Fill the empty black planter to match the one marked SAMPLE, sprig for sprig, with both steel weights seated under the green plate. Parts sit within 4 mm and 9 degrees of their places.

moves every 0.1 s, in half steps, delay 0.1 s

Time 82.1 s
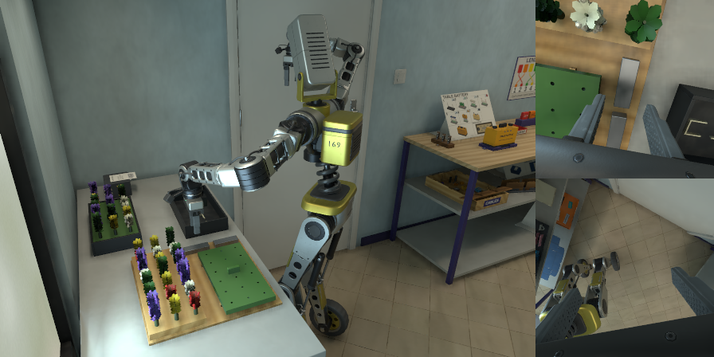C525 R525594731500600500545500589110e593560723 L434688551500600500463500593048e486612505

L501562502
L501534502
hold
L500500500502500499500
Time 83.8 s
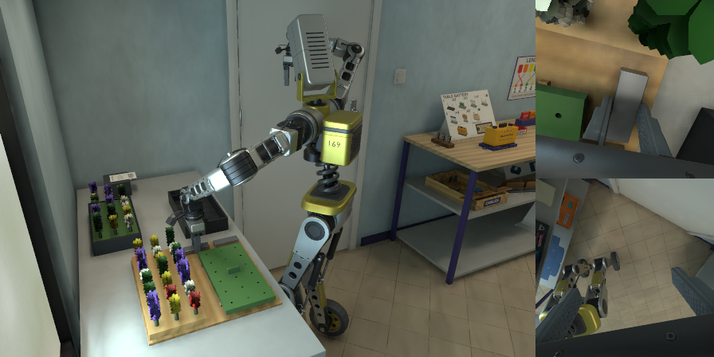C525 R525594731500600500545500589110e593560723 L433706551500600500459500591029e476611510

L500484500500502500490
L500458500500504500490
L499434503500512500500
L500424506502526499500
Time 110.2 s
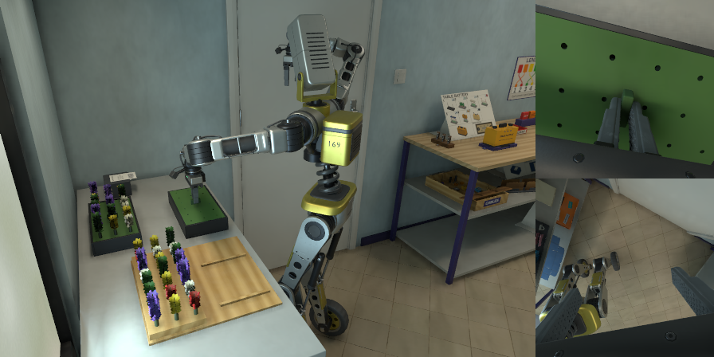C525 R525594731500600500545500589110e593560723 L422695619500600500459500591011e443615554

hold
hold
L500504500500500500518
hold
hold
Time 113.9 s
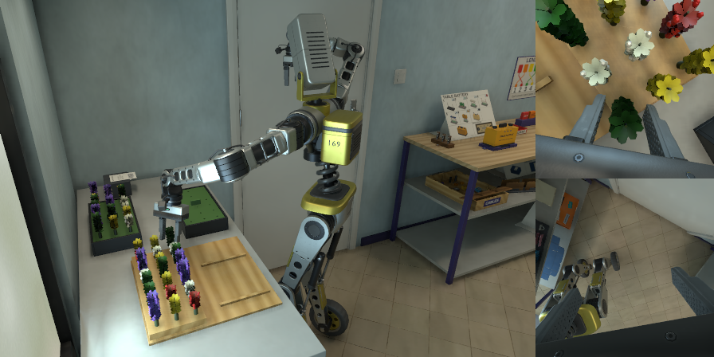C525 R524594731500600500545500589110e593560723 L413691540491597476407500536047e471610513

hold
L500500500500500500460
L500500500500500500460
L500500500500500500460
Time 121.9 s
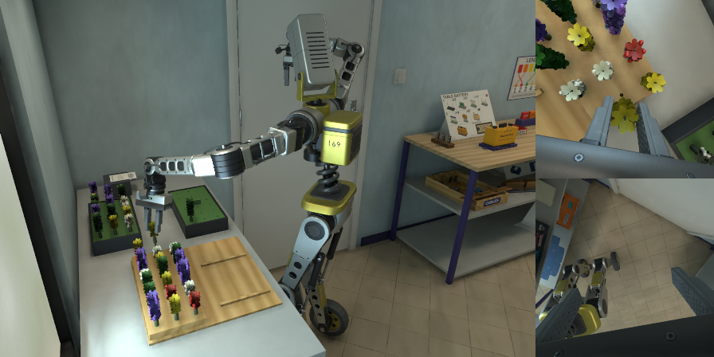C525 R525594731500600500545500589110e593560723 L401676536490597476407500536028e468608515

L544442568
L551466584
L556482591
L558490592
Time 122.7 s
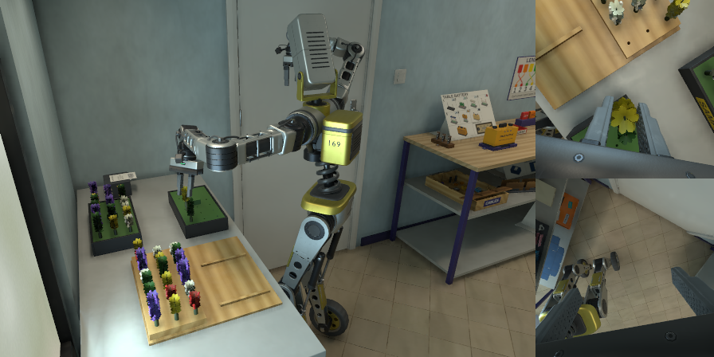C525 R525595731500600500545500589110e593560723 L424662571490596475407500536028e463605520

L554512585
L539540561
L522566533
L508570512e489514516
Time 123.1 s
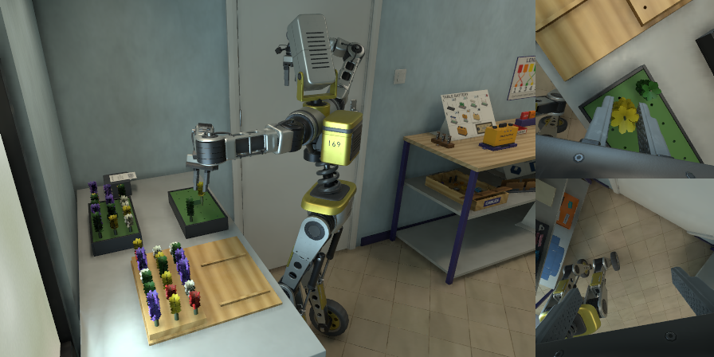C525 R525594731500600500545500589110e593560723 L434668587491596475407500536028e454604530

L501558504
L498532501
hold
hold
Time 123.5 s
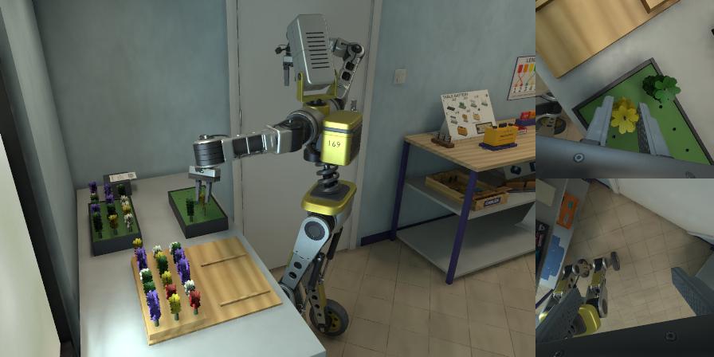C525 R524594731500600500545500589110e593560723 L435678588491597476407500536028e453607533

hold
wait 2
L500502500
L500506500
L500510500
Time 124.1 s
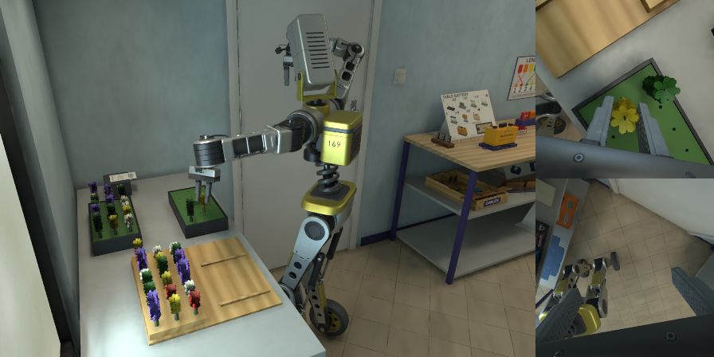C525 R525594731500600500545500589110e593560723 L435678588491597476407500536028e453607532

L500512500
L500512500
L500512500
L500512500
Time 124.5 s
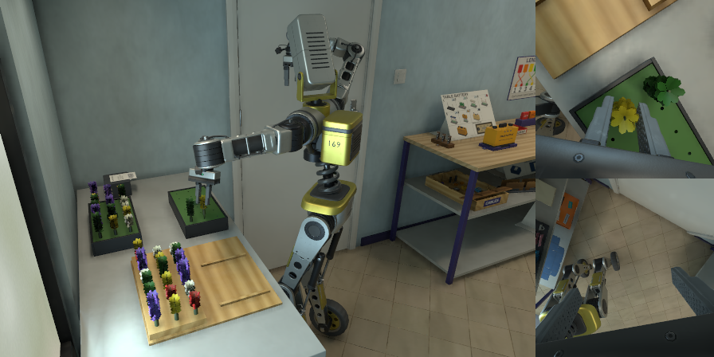C525 R525594731500600500545500589110e593560723 L435681588491597476407500536028e452608533

L500512500
L500510500
L500510500
L500512500
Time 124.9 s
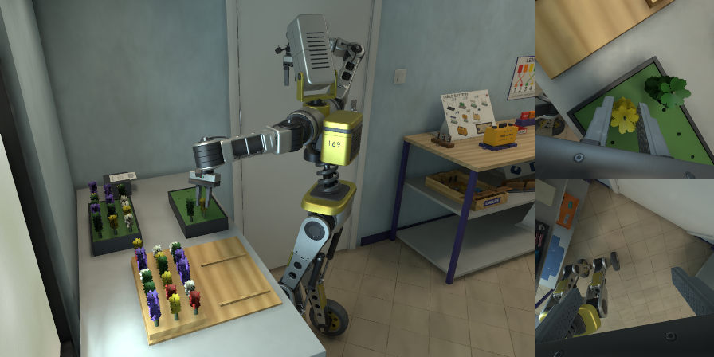C525 R524594731500600500545500589110e593560723 L435683588491597476407500536028e452609533

L500512500
L500508500
L500504500
hold
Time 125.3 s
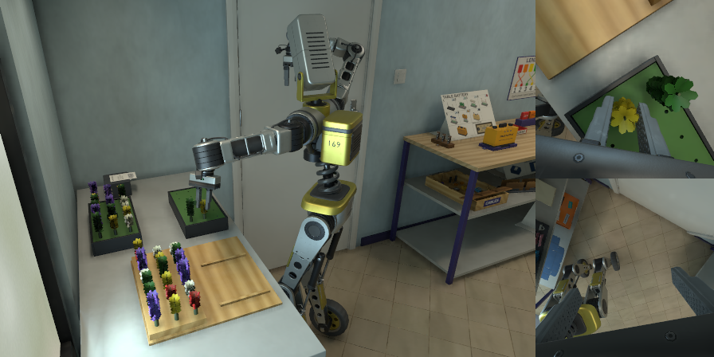C525 R524594731500600500545500589110e593560723 L435685588491597476407500536028e452610534

hold
L500500500500500500516
hold
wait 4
L500496500
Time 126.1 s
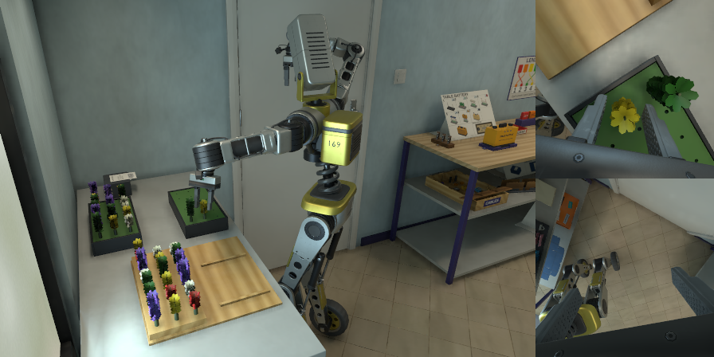C525 R525594731500600500545500589110e593560723 L435685588491597476407500536044e452610534

L500470500
L500438500
L501414497
L500404494500500500504
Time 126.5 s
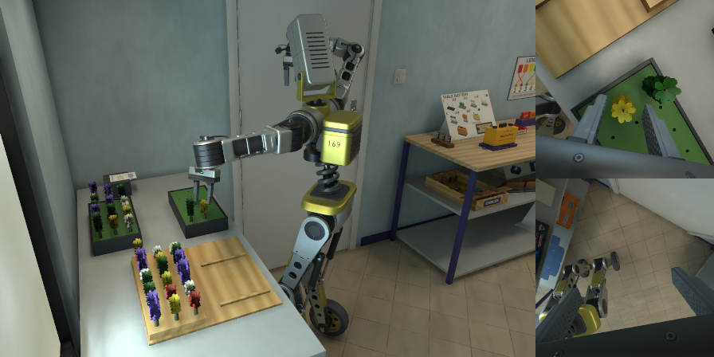C525 R524594731500600500545500589110e593560723 L435676588491597476407500536044e453608532

L499412471
L497430442
L497466417
L497500402
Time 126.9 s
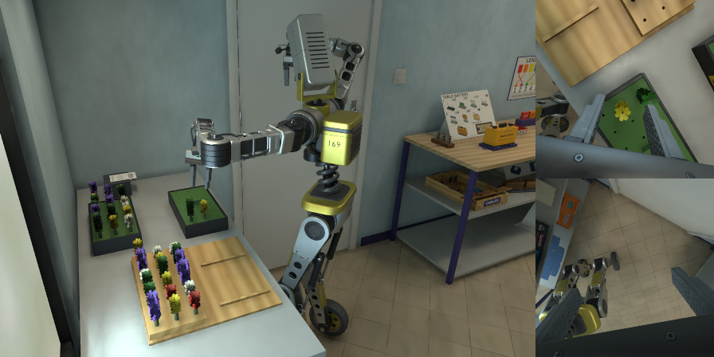C525 R525594731500600500545500589110e593560723 L434659579490597476407500536048e459604525

L497516398
L497522398
L497522398
L495522398
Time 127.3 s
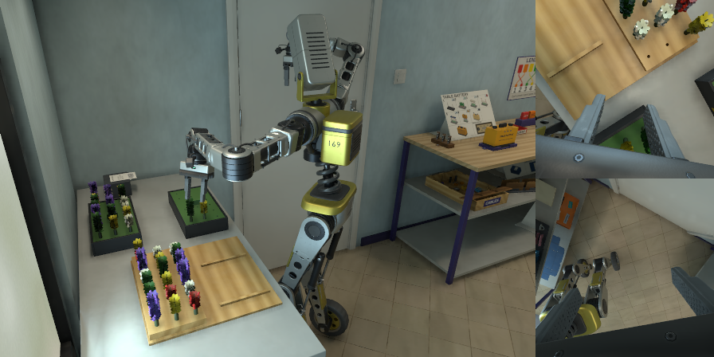C525 R525594731500600500545500589110e593560723 L433662556491597476407500536048e475608510

L496522400e576518468
L498522399e570520476
L495522398e565516480
L495522398
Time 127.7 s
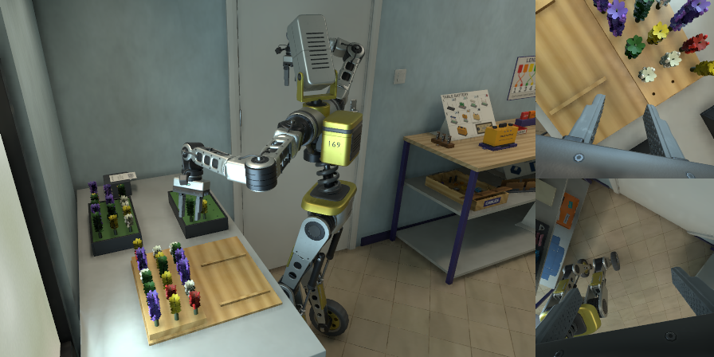C525 R524594731500600500545500589110e593560723 L432667534491597476407500536048e492611503

L498522399
L497520404
L498520425
L498518450e516508499
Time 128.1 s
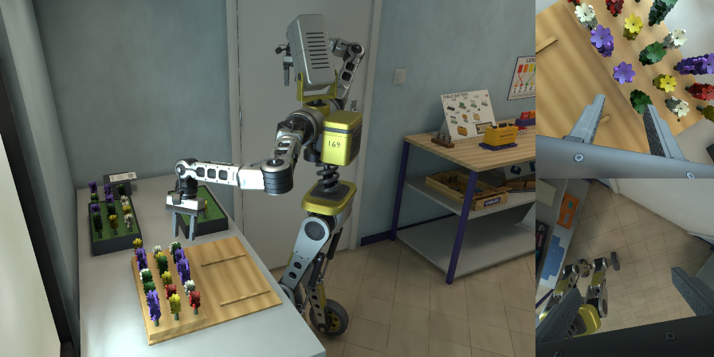C525 R525594731500600500545500589110e593560723 L431672512491597476407500536048e503612500

L498510475
L499504492
hold
hold
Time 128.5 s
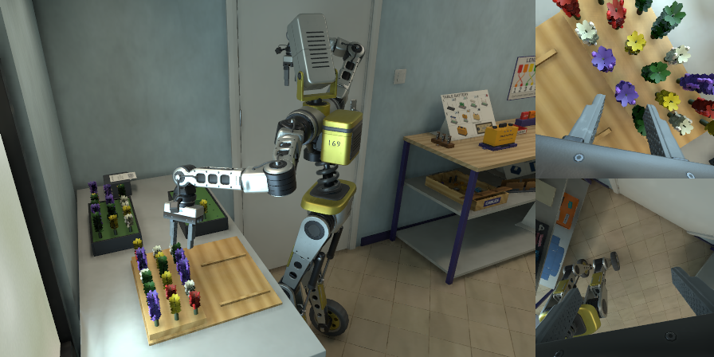C525 R525594731500600500545500589110e593560723 L431674507491597476407500536048e505613500

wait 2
L499498503
hold
L499500503
hold
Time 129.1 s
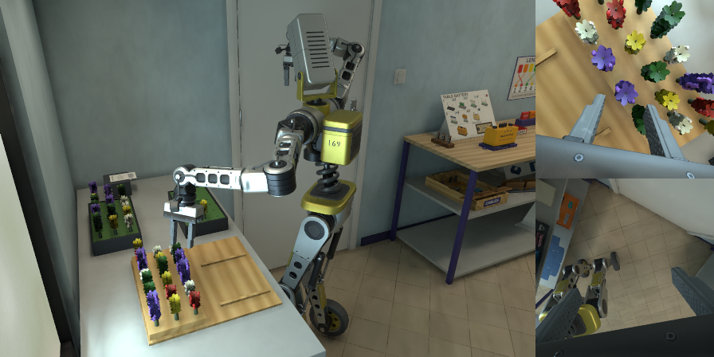C525 R524594731500600500545500589110e593560723 L431674508491597476407500536048e505613500

hold
hold
L498524494
L496550487
L495560485
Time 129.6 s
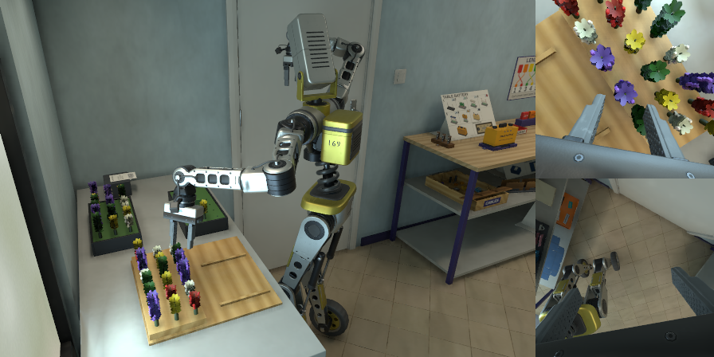C525 R525594731500600500545500589110e593560723 L431676508491597476407500536048e504613500

L496558487
L496550487
L496540489
L498522494
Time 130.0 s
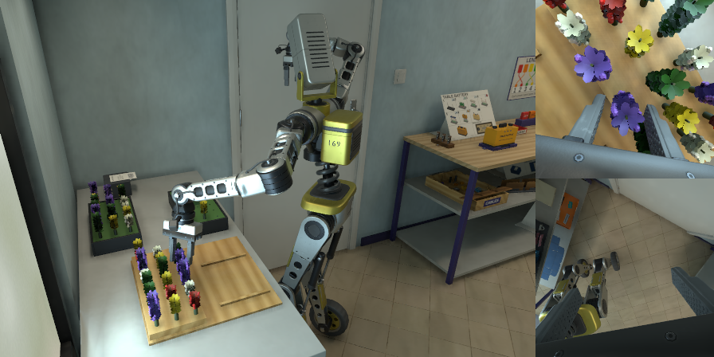C525 R524594731500600500545500589110e593560723 L430689504491597476407500536048e501612500

hold
hold
L500500500500500500460
L500500500500500500460
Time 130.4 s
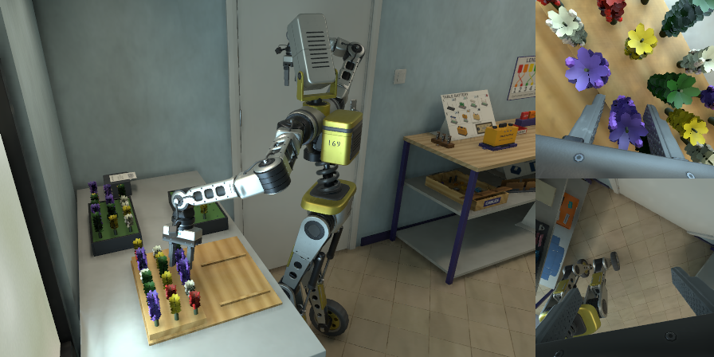C525 R525594731500600500545500589110e593560723 L429691504491597476407500536048e500612501

L500500500500500500460
hold
L500494500
L500464500e512508498
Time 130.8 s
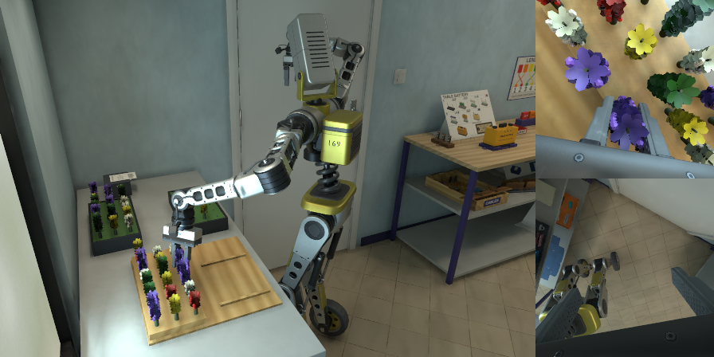C525 R525594731500600500545500589110e593560723 L429691504491597476407500536028e500612501

L500432500e524510496
L500408500
L499398504
L498400524
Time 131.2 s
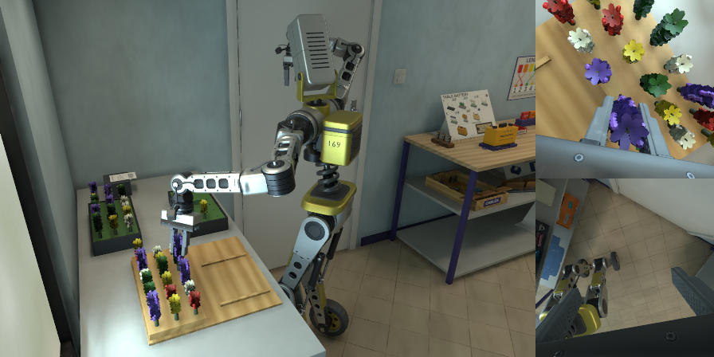C525 R525594731500600500545500589110e593560723 L429675504490597476407499536028e504613500

L494410544
L488436571
L485462594
L484478604
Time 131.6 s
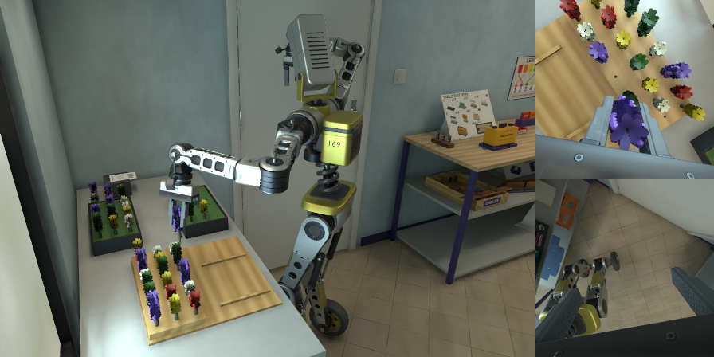C525 R525594731500600500545500589110e593560723 L428658516490597476407500536028e501612500

L485486606
L485490606
L485490606
L485488606
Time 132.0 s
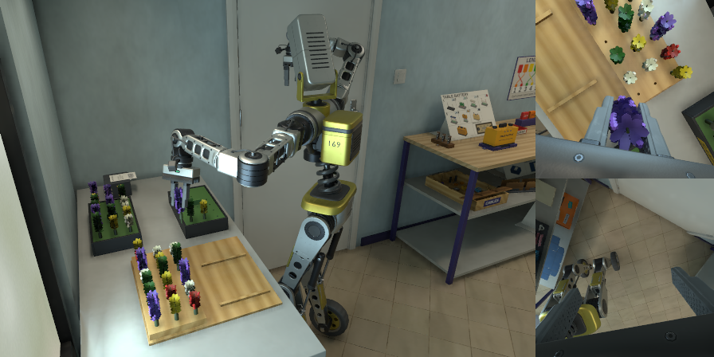C525 R525594731500600500545500589110e593560723 L425655539491596475407500536028e486609505

L485488606
L485490606e423480553
L485490606e427478558
L485488606e429474566
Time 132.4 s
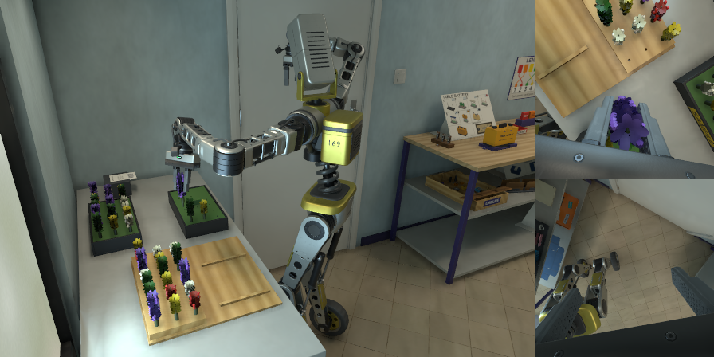C525 R524594731500600500545500589110e593560723 L422652563491597475407500536028e469605515

L484490604e432482574
L484502603e438488578
L486522597e448492577
L491546573
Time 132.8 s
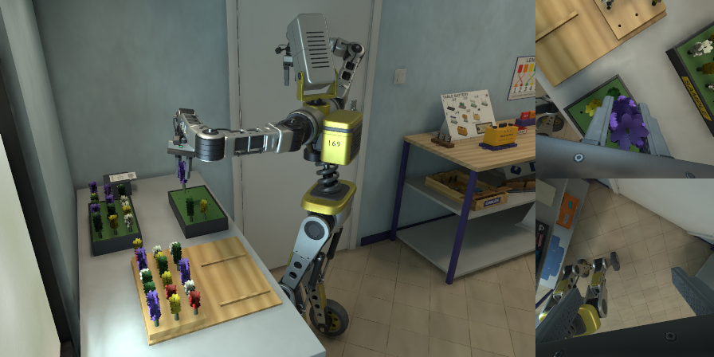C525 R525594731500600500545500589110e593560723 L419652586491596475407501536028e454601531

L494566544
L496582520
L497586505
L500574500
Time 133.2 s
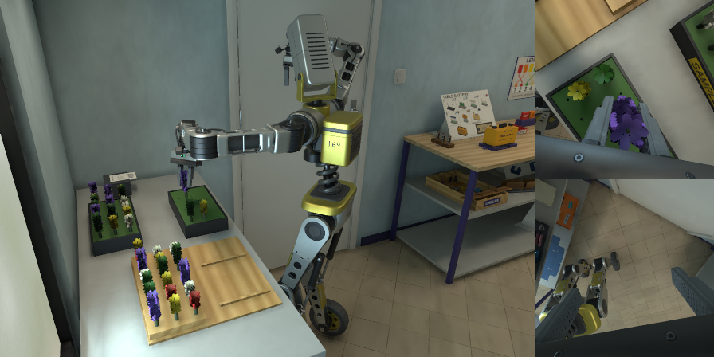C525 R524594731500600500545500589110e593560722 L418667595491597475407500535028e448605541

L502558499
L500534500
hold
hold
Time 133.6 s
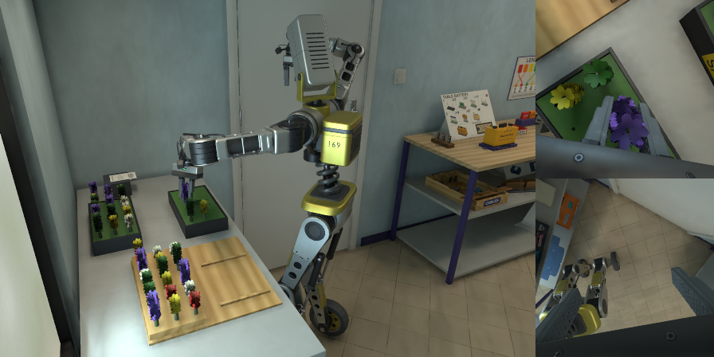C525 R524594731500600500545500589110e593560722 L417678595491597476407500536028e447610542

hold
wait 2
L500504500
L501508502
L501512502
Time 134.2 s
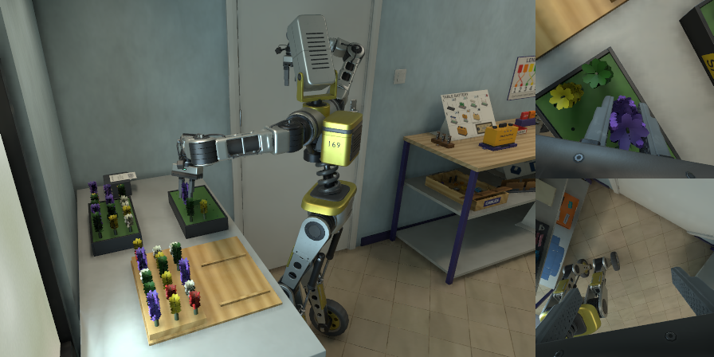C525 R525594731500600500545500589110e593560722 L417678595491597476407500536028e447610542

L500512500
L502512499
L502512499
L500510500
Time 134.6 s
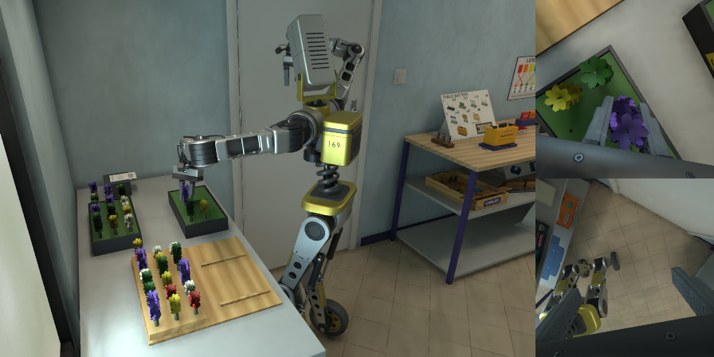C525 R524594731500600500545500589110e593560722 L418681595491597476407500536028e447611542

L500510500
L500512500
L500512500
L500512500
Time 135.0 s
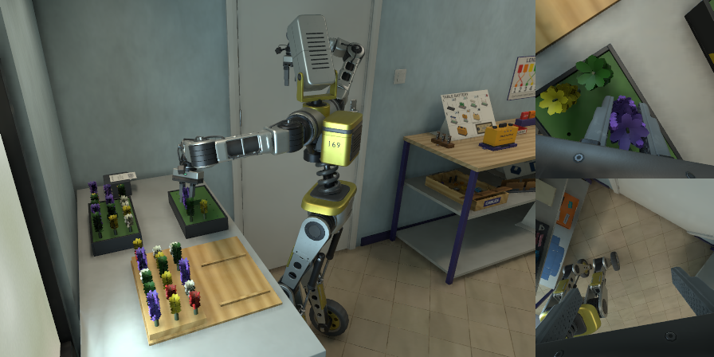C525 R525594731500600500545500589110e593560722 L418684595491597476407500536028e447612543

L500512500
hold
hold
hold
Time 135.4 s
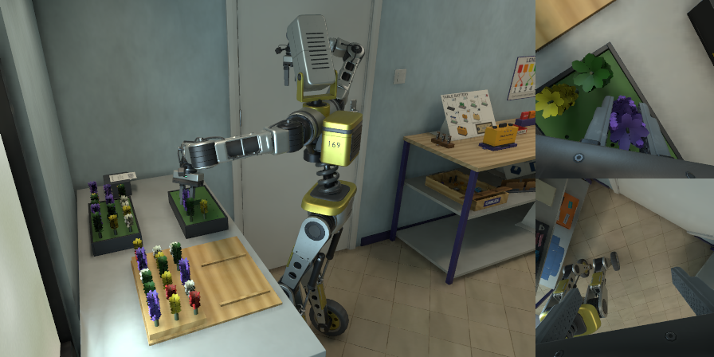C525 R524594731500600500545500589110e593560722 L418685595491597476407500536028e447613543

L500500500500500500516
hold
hold
hold
L500484500e499486503
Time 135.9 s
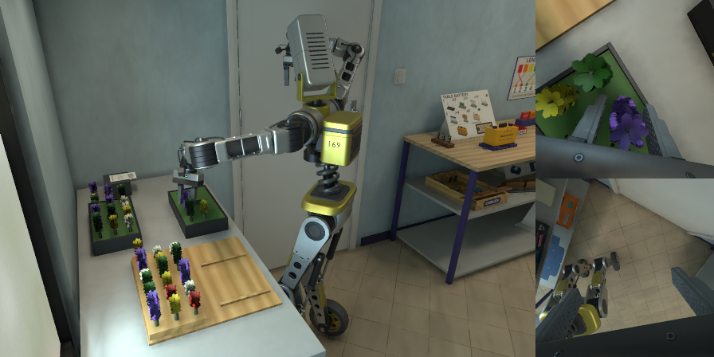C525 R525594731500600500545500589110e593560722 L418685595491597476407500536044e447613543

L500450500
L500418500
L501402496
L501406477500500500503
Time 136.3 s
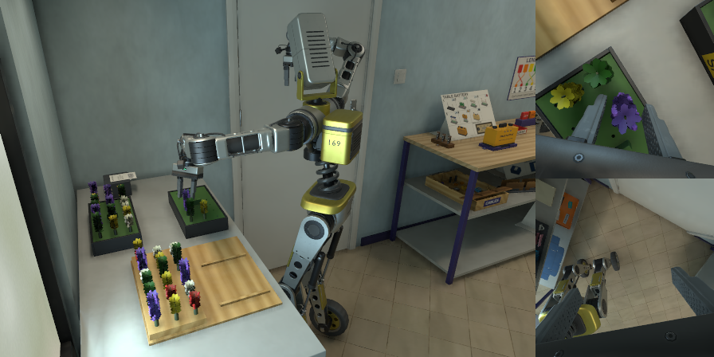C525 R525595731500600500545500589110e593560723 L418675595491597476407500536044e447608542

L504428444
L505460414
L504498399
L503522396
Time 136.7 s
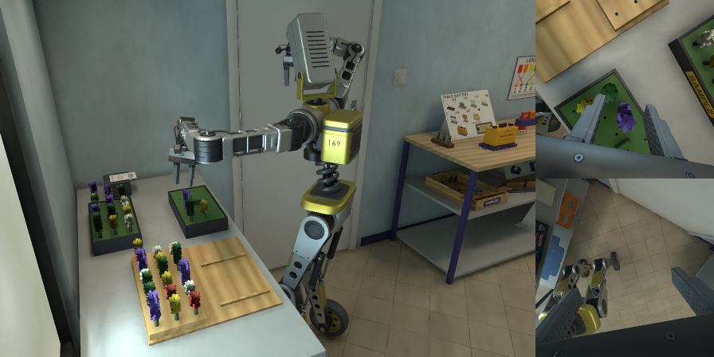C525 R525594731500600500545500589110e593560723 L418660584490597476407500536047e454604531

L504530393
L506528392
L507528394
L505530395
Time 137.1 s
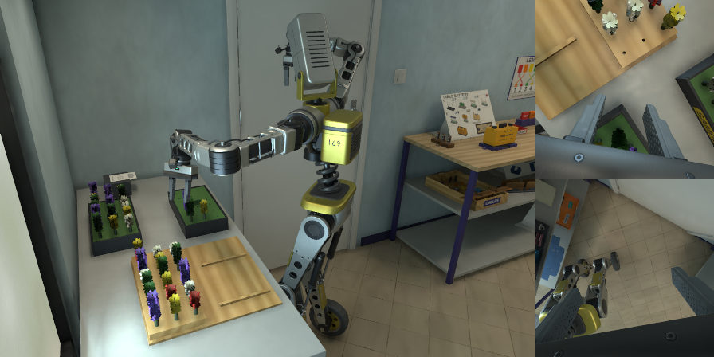C525 R524594731500600500545500589110e593560723 L419665560491597476407500536047e468607516

L505530395e565510461
L505528408e556510471
L505524433e537506483
L501518460e521502493
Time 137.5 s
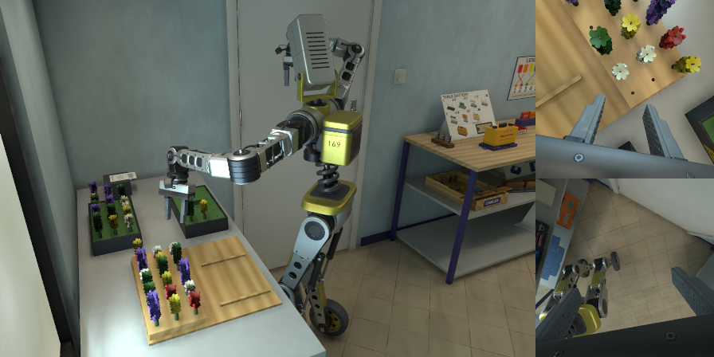C525 R525595731500600500545500589110e593560723 L420672538491597476407500536047e481609507

Le508500499
L499502496
L500500500
hold
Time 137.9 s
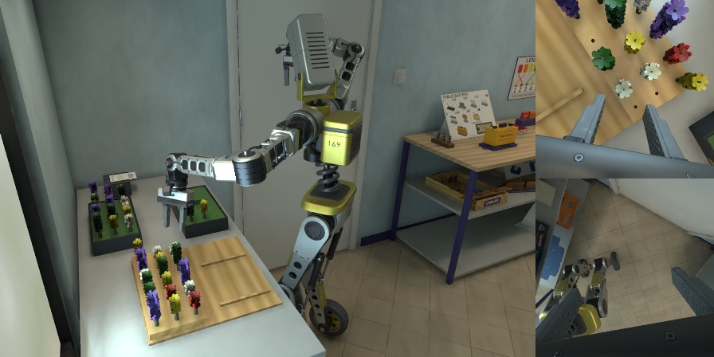C525 R524594731500600500545500589110e593560723 L420674532490597476407500536047e484609506

L499512498
L497534491
L496552487
L493558485
